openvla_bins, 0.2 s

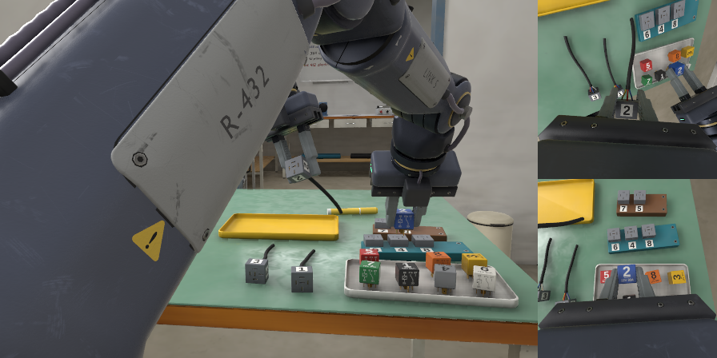R 206 59 658, 9 69 72, 99 0 -12, 27. L 57 -11 710, 29 95 -10, 82 -30 -48, 31. Camera 280, -2 -98 -18

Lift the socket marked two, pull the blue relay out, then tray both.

130 142 134 125 131 130 0 117 131 149 147 150 126 0
